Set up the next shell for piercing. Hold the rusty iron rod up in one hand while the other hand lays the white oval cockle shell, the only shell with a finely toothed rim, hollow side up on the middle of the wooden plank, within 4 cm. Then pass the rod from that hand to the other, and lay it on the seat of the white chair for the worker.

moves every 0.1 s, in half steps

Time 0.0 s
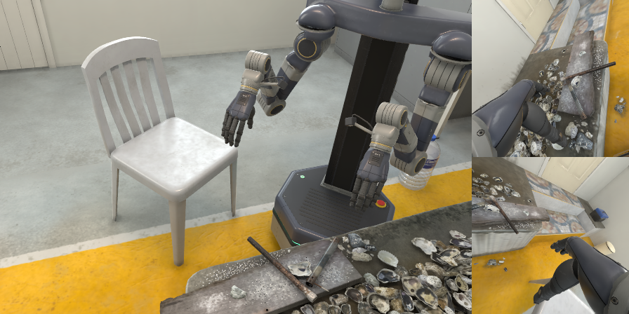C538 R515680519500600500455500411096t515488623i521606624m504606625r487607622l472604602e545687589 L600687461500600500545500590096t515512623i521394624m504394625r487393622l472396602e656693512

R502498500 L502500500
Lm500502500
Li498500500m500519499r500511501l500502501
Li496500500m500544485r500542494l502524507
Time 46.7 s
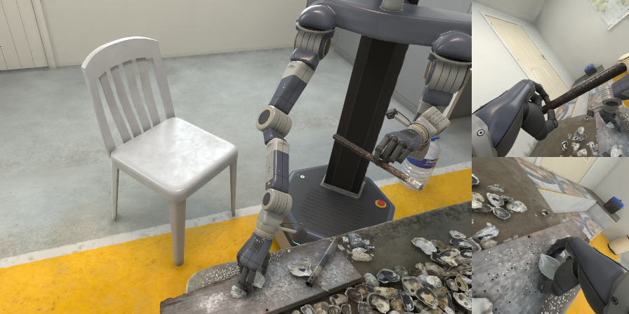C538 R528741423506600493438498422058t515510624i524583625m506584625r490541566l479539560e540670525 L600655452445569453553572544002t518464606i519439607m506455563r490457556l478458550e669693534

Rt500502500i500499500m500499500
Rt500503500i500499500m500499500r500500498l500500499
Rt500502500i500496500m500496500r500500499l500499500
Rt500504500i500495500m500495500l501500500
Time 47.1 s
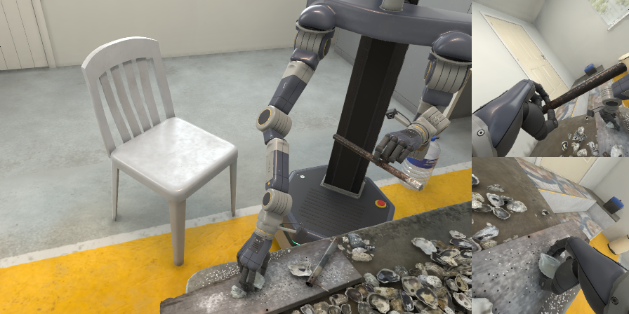C538 R528741423506600493438498422047t515516624i524577625m506578625r490541565l479539559e540670525 L600655452445569453553572544002t518464606i519439607m506455563r490457556l478458550e669693534

Rt500504500i500495500m500495500r500500501l500500501
Ri500499500m500499500r499500500l500500499
Rt500502500i500499500m500499500r500500498l500500498
Rt500501500i500499500m500499500r500499500l501500500
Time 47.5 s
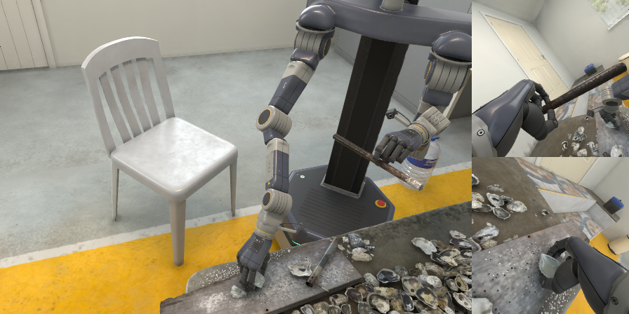C538 R528741423506600493438498422042t515518624i524575625m506576625r490540565l479539558e540670525 L600655452445569453553572544002t518464606i519439607m506455563r490457556l478458550e669693534

Rt500502500i500498500m500498500r500500499l500500499
hold
Rt500503500i500498500m500498500r500501498l500501498
hold
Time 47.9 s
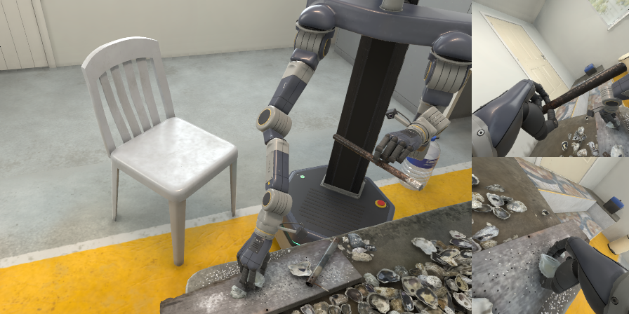C538 R528741423506600493438498422040t515519625i524574625m506575626r490541563l479539557e540670525 L600655452445569453553572544002t518464606i519439607m506455563r490457556l478458550e669693534

hold
Rt500502500
hold
Rt500501500
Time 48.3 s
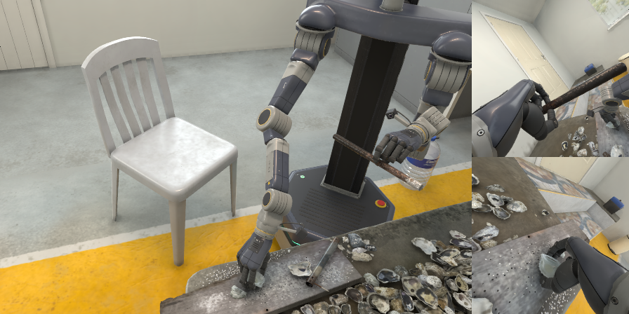C538 R528741423506600493438498422041t515519625i524573625m506575626r490541563l479540557e540670525 L600655452445569453553572544002t518464606i519439607m506455563r490457556l478458550e669693534

Rr500500501l500500501
Lt502479487i503518488
hold
hold
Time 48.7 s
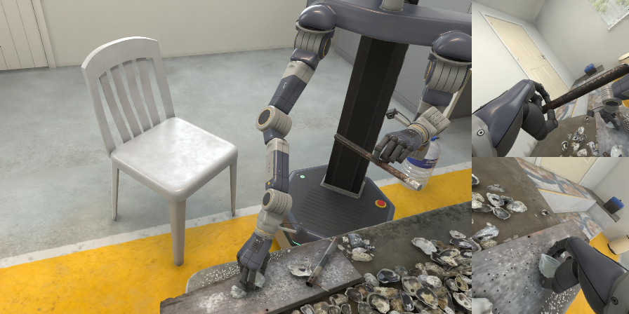C538 R528741423506600493438498422041t515518625i524573625m506575626r490541564l479540558e540670525 L600655452445569453553572544002t518464605i520439607m506455563r490457556l478458550e669693534

hold
hold
hold
hold
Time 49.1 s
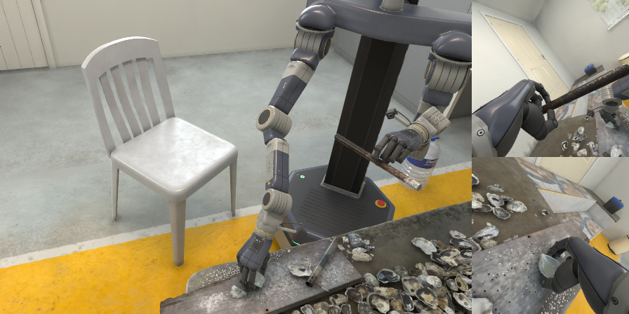C538 R528741423506600493438498422041t515518625i524573625m506575626r490541564l478540558e540670525 L600655452445569453553572544002t518464605i520439607m506455563r490457556l478458550e669693534

hold
hold
hold
hold
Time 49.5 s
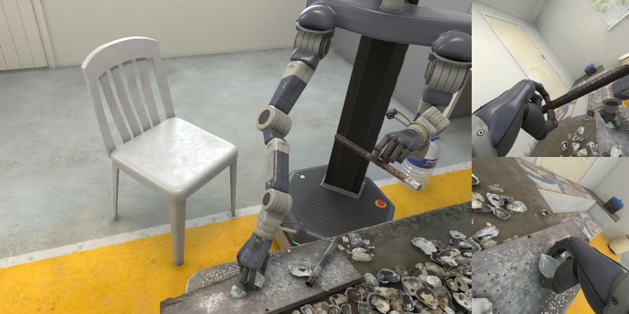C538 R528741423506600493438498422041t515518625i524573625m506575626r490541564l478540558e540670525 L600655452445569453553572544002t518464605i520439607m506455563r490457556l478458550e669693534

R502494500
R506490501
R510488500
R514490499
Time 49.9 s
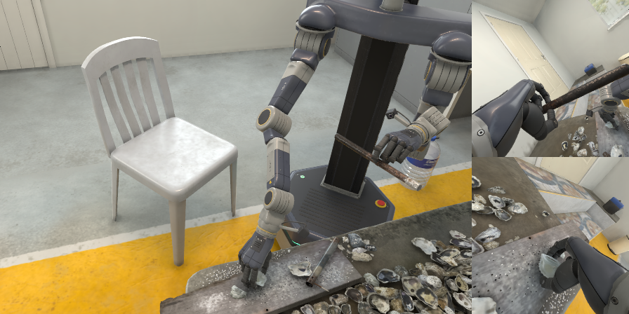C538 R529739423506600493438498422040t515519625i524573625m506574626r490541564l479540558e540670525 L600655452445569453553572544002t518464605i520439607m506455563r490457556l478458550e669693534

R519494497
R521498498t500502500i500499500m500498500r500499501
R516504499i500501500m500500499
R510506500
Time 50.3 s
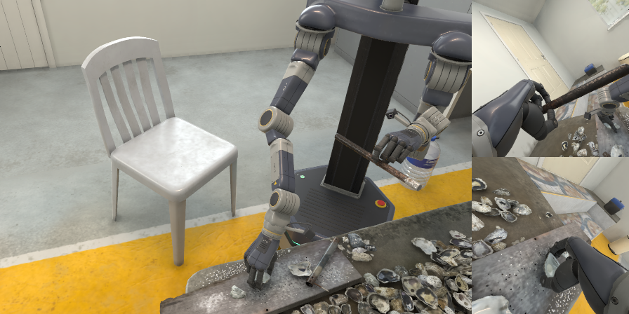C538 R533740422506600493438498422038t515520625i524573625m506574625r490540565l479540558e542670524 L600655452445569453553572544002t518464605i520439607m506455563r490457556l478458550e669693534

R504506501
R502504500
hold
Lt503479486
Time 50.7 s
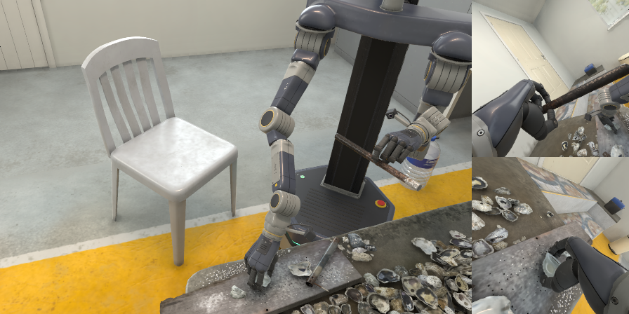C538 R533741422506600493438498422039t515520625i524573625m506574625r490540565l479540558e542670523 L600655452445569453553572544002t518464605i520439607m506455563r490457556l478458550e669693534

hold
R500498502
hold
hold
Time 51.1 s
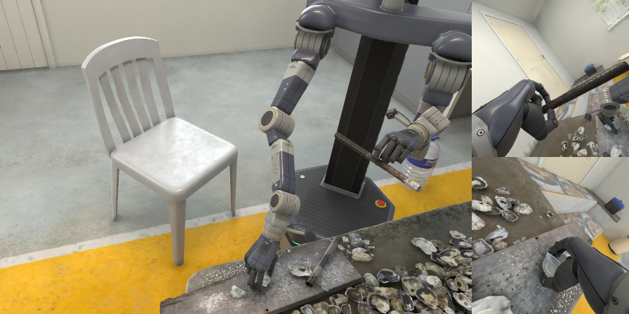C538 R533741422506600493438498422039t515520625i524573625m506574625r490540565l479540558e542670523 L600655452445569453553572544002t519464605i520439607m506455563r490457556l478458550e669693534

hold
hold
hold
Rl500499501
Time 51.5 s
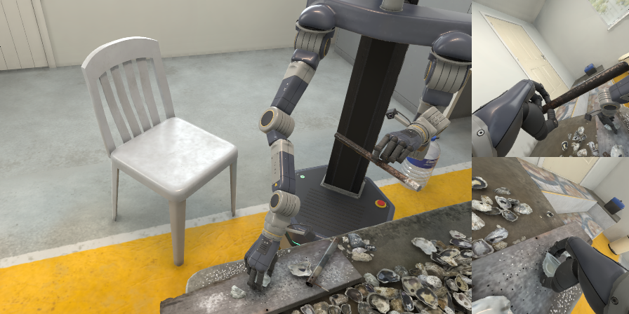C538 R533741422506600493438498422039t515520625i524573625m506574625r490540565l478540558e542670523 L600655452445569453553572544002t519464605i520439607m506455563r490457556l478458550e669693534

Rt500499500i500501500m500501501
Rt500497500i500503500m500502501r500500501
Ri500503500m500502500l501500501
Rt500497500m500502500
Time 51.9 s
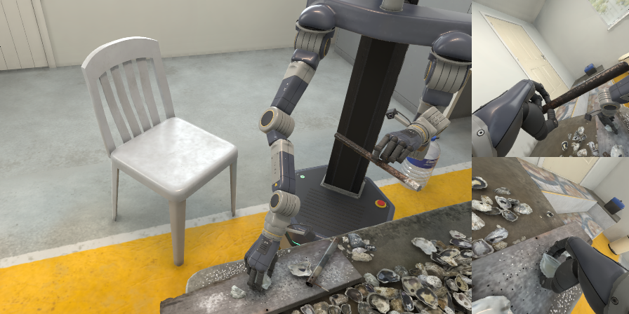C538 R533741422506600493438498422043t515518625i524576625m506576625r490540566l479539559e542670523 L600655452445569453553572544002t519464605i520439607m506455563r490457556l478458550e669693534

hold
Rt500497500i500503500m500503500
hold
hold
